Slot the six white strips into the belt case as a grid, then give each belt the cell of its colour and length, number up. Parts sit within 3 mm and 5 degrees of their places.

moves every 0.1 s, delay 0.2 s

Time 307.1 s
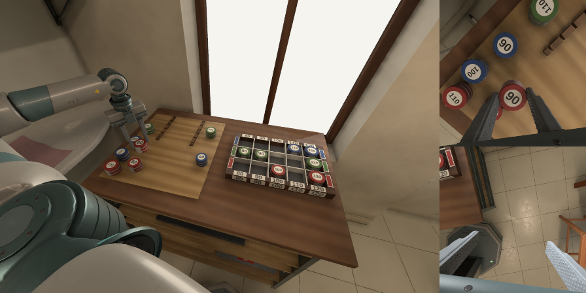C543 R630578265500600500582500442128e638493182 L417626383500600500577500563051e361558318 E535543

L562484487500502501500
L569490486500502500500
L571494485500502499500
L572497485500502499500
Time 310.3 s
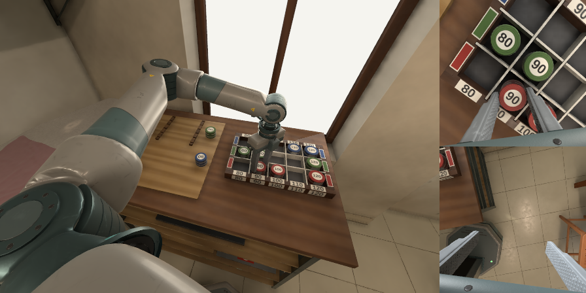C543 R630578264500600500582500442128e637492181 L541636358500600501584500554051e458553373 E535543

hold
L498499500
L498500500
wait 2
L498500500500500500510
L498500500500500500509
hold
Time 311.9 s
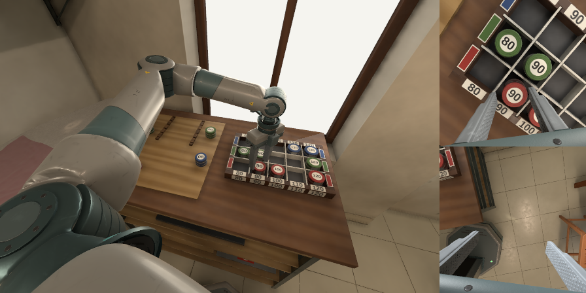C543 R630579264500600500582500442128e637493182 L537630359500600501584499554060e453549373 E535543

L430497503
L427499502
L427499502
L427499502e428502479
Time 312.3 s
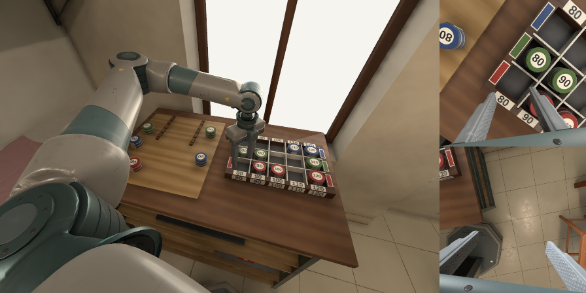C543 R630578264500600500582500442128e637492181 L517627360501600501584499554063e433548370 E535543

L427499503
L427499503
L427500502
L427500502
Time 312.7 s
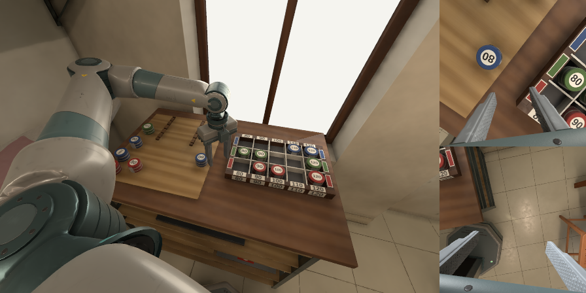C543 R630579264500600500582500442128e638493182 L494628361501600501584499554063e409550363 E535543

L428499502
L428499502
L428499502
L427499502
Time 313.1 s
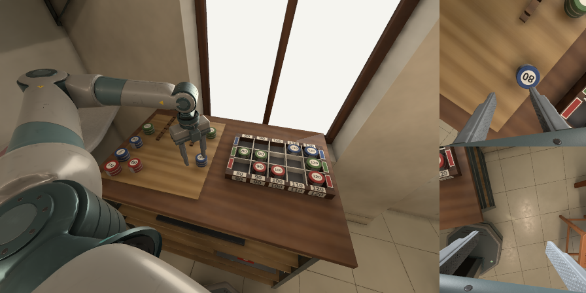C543 R630579265500600500582500442128e638493182 L471628363501600501584499554063e387553349 E535543

L427499502
L427499502e454510442
L428499503e459512442
L428499503e463512443
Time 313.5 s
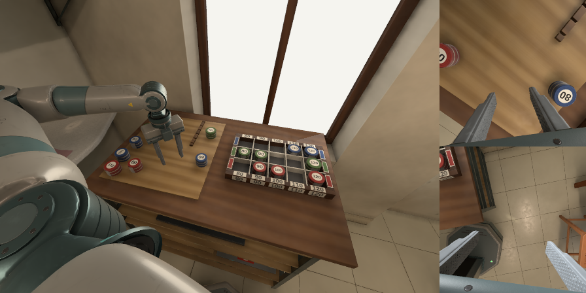C543 R630579265500600500582500442128e638493182 L448628364501600501584499554063e369556331 E535543

L428499503e469512445
L429500502e473510447
L438501501e480508456
L450502500e486507466
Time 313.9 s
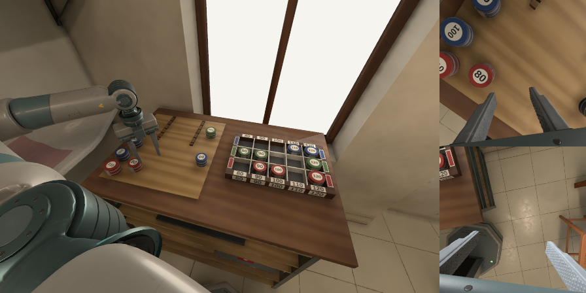C543 R630578265500600500582500442128e638493182 L425628365501600500584499554063e358560313 E535543

L468502500
L483501500
hold
hold
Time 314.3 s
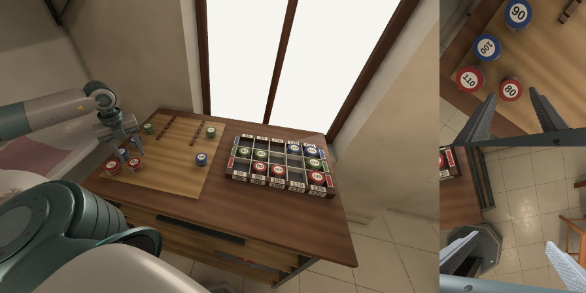C543 R630578265500600500582500442128e638493182 L413629366500600500584499554063e354561304 E535543

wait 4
L501499498
hold
hold
hold
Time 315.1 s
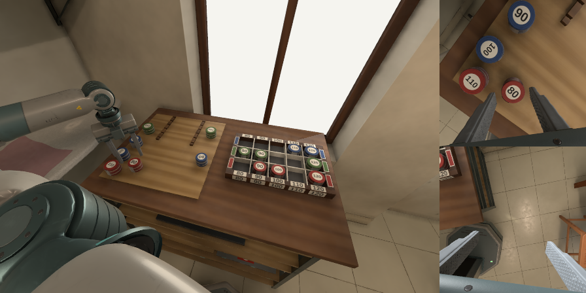C543 R630578265500600500582500442128e638493182 L412629366500600501584500554063e354561303 E535543

L501506499
L501514499
L500520499
L500521499
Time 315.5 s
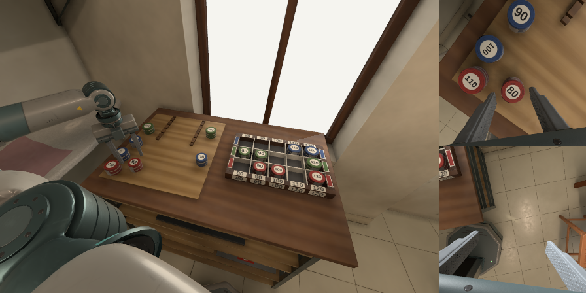C543 R630578265500600500582500442128e638493182 L412630366500600501584500554063e354561304 E535543

L500516499
L500510499
L500504499
hold
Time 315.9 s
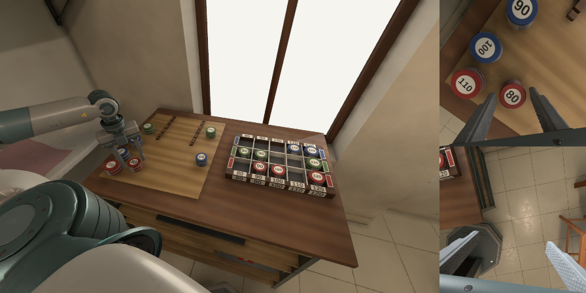C543 R630578265500600500582500442128e638493182 L413636366500600500584500554063e354561304 E535543

hold
L500499499500500500479
hold
hold
hold
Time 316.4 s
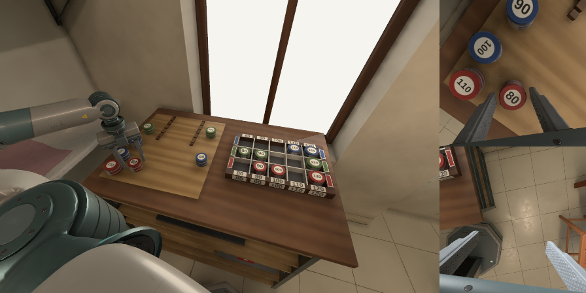C543 R630578265500600500582500442128e638493182 L412637366500600500584500554051e354561304 E535543

L500498499
L500491499
L500482499500500500490
L500471499e499503498
L500465498
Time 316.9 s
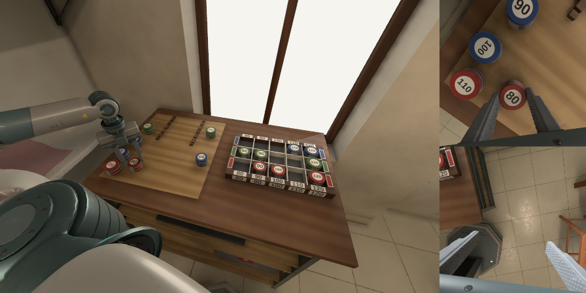C543 R630578265500600500582500442128e638493182 L412635366500600500584500554050e354561304 E535543

L500471498
hold
hold
hold
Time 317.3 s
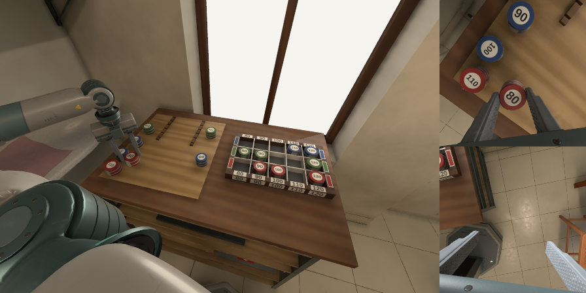C543 R630578265500600500582500442128e638493182 L412626366500600500584500554050e354561303 E535543

hold
L514491499500499500500
L530484499
L548481498500499500500
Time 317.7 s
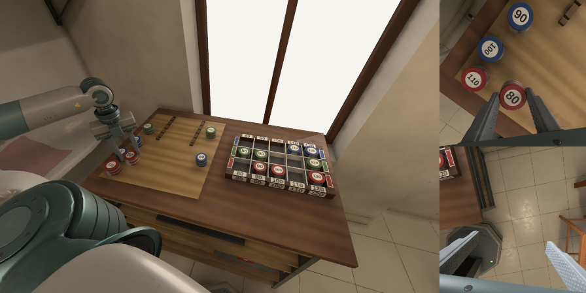C543 R630578265500600500582500442128e638493182 L413626366500600500584500554050e354561304 E535543

L560484498500499500500
L567490497
L570494497500498500500
L571497497
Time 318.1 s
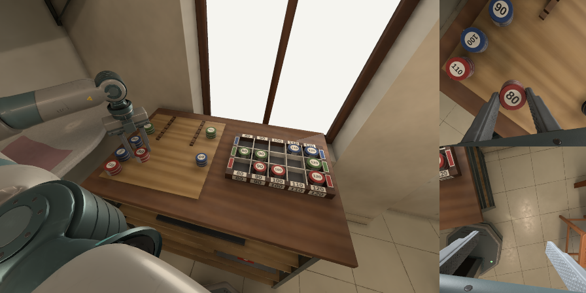C543 R630578265500600500582500442128e638493182 L430621365499600500583500555050e360558317 E535543

L571498497500498499500
L570499497
L570499497500499499500e551489554
L570499497500499499500e555486553
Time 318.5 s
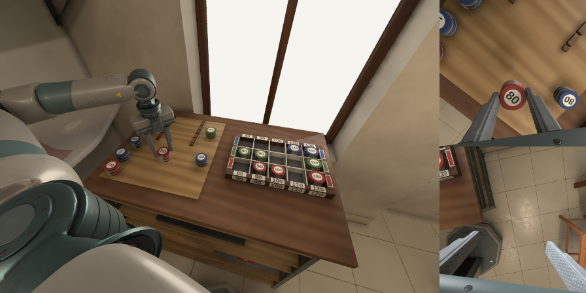C543 R630578265500600500582500442128e638493182 L452620365499600500582500557050e373555335 E535543

L571498497500498499500e558486551
L570498497
L570498497500498500500
L570499497
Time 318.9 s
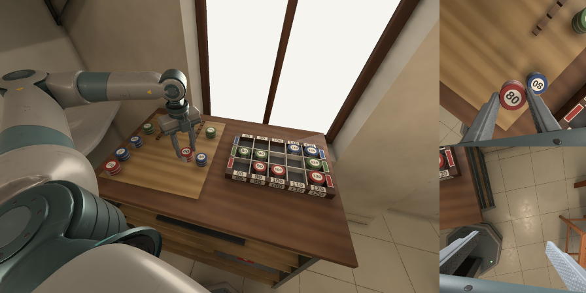C543 R630578265500600500582500442128e638492182 L474620364500600500581500558050e390550352 E535543

L570499498
L570499497500499499500
L570499498500498499500e569492527
L570498497
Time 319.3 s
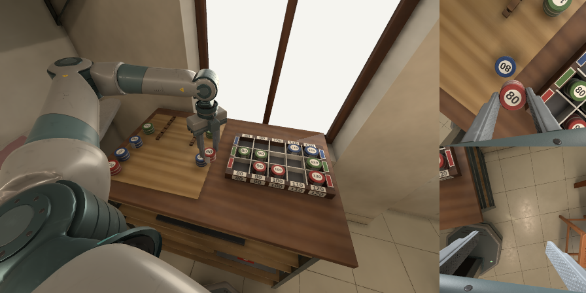C543 R630578265500600500582500442128e638492182 L496620364499600500581501559050e412548364 E535543

L568499498501498499500
L555503498
L539510498
L521519498
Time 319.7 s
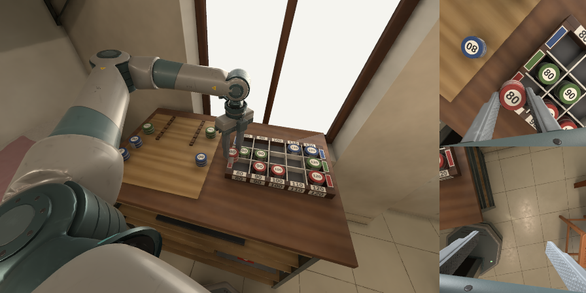C543 R630578264500600500582500442128e637492182 L518620363499600500579501561050e433546370 E535543

L509528499
L502533500
L499535500
L499528499
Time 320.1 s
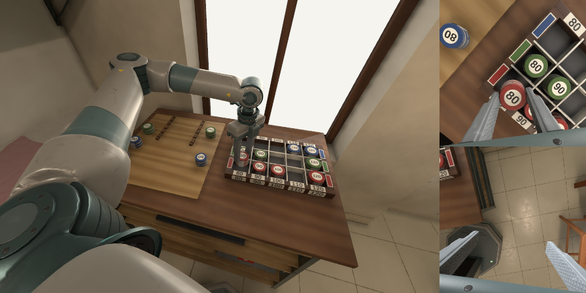C543 R630578264500600500582500442128e638492181 L523628363500600500579500561050e439550372 E535543

L499519499
hold
hold
hold
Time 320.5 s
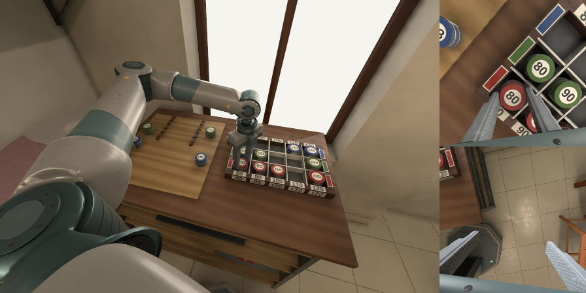C543 R630578264500600500582500442128e637492181 L523636363500600500579500561050e440554372 E535543

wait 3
L499499500
hold
hold
L499499499500500500510
L499499499500500500508
hold
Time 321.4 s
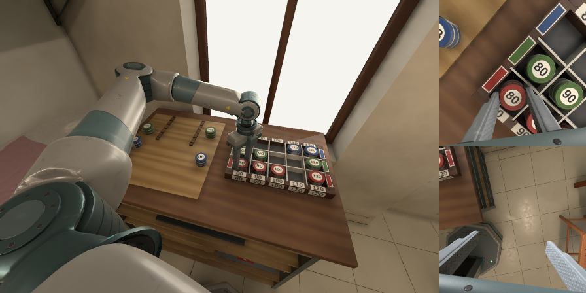C543 R630578264500600500582500442128e638492181 L523636363500600500579500561050e439555372 E535543

hold
L499493499
Re501500503 L499481499e501488500
L492474502
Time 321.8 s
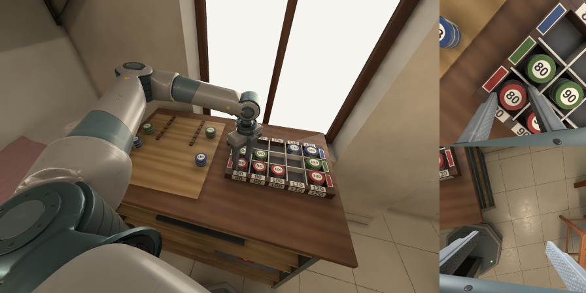C543 R630578264500600500582500442128e638492181 L523636363500600500579500561058e439555372 E535543

L479475506500499500500
L461482511500499500505
L446490516
L436495519
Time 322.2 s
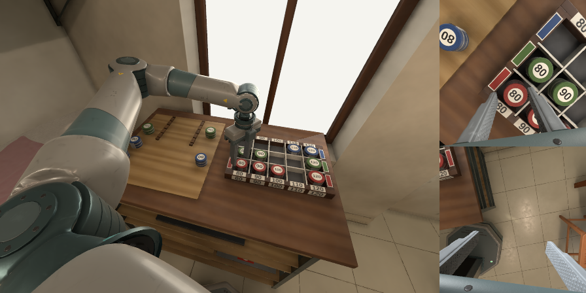C543 R630578264500600500582500442128e637493182 L518629364500600500579500561063e433551371 E535543

L432498520
L430499520e435501475
L430500521500499500500
L430500521500499501503
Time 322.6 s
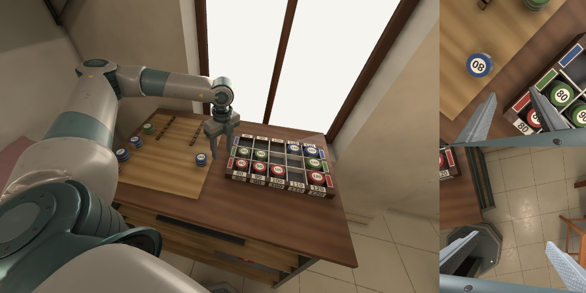C543 R630578264500600500582500442128e638493181 L498628371501600500579499562063e413551365 E535543

L430500520
L430499520
L430499521
L430499521500499500500
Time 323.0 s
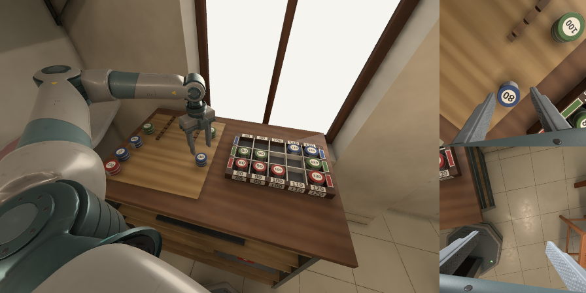C543 R630578265500600500582500442128e638493182 L476628378500600500578500562066e394553355 E535543

L430499521
L430499520
L430499520
L430499520
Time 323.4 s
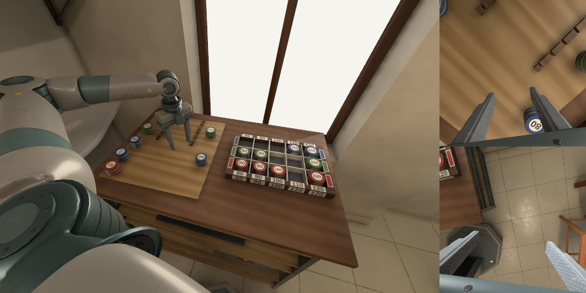C543 R630578265500600500582500442128e638493182 L454628385501600500578500563066e380555343 E535543

L431499521501499501500
L431499520
L431499520
L430499520
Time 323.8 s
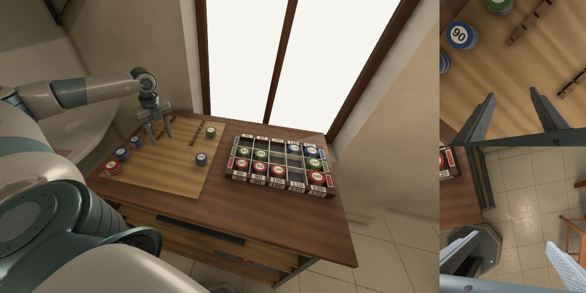C543 R630578265500600500582500442128e638493182 L432628392501600500578500563066e371556333 E535543

L430499521
Re500499502 L435500519e490504486
L445501516
L460501511501499501500
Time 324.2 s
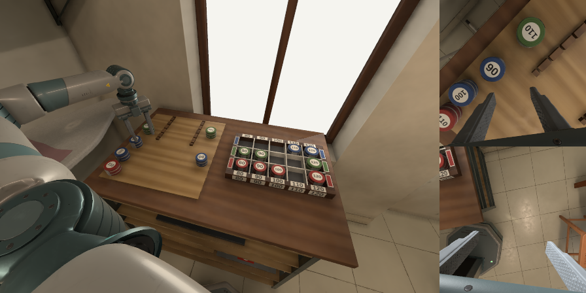C543 R630578265500600500582500442128e638493182 L410628399500600500577500563066e366556326 E535543

hold
hold
hold
L499499499500500500500
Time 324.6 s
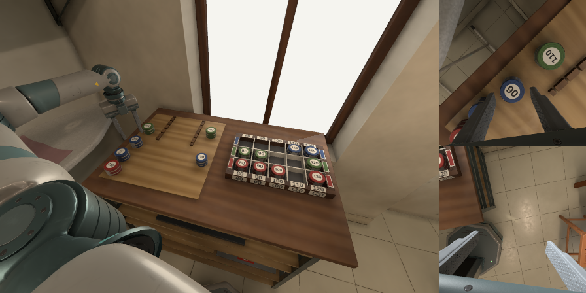C543 R630578265500600500582500442128e638493182 L400629402500600500577500564066e365557324 E535543

hold
hold
hold
hold
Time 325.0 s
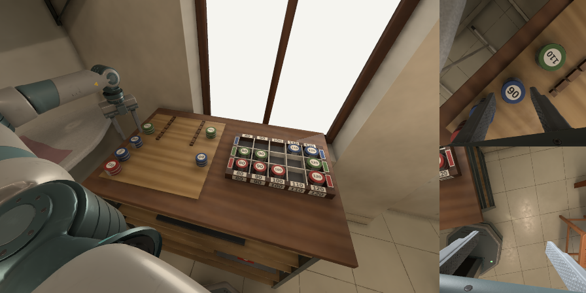C543 R630578265500600500582500442128e638493182 L400629402500600500577500564066e365557324 E535543

hold
L501498499
L502498498
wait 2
L500498499
L500498499
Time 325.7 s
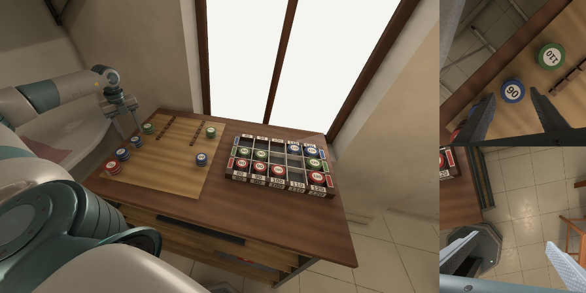C543 R630578265500600500582500442128e638493182 L400629402500600500577500564066e365557324 E535543

hold
L501500499
L501506498
L501514498
L500519498
L500520499
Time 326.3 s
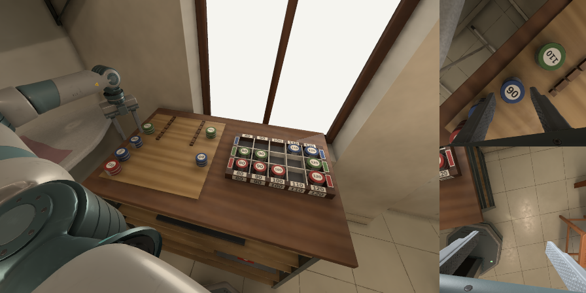C543 R630578265500600500582500442128e638493182 L400630402500600500577500564066e365557324 E535543

L500516499
L500510499
hold
L501501499
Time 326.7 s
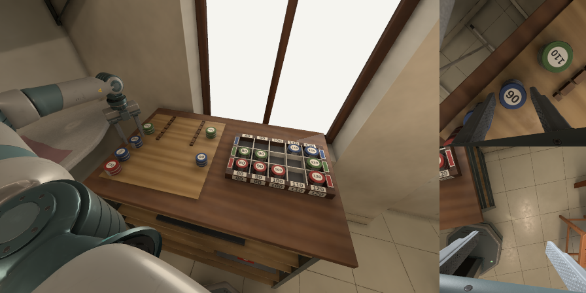C543 R630578265500600500582500442128e638493182 L400636402500600500577500564066e365557325 E535543

hold
L501499499500500500478
hold
hold
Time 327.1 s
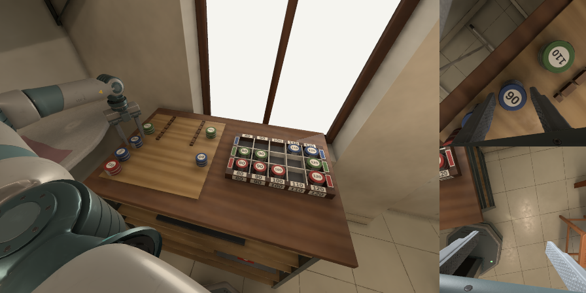C543 R630578265500600500582500442128e638493182 L401637402500600500577500564051e365557325 E535543

hold
L500497498
L500491498500500500490
L500482498
L500470499
L500464499
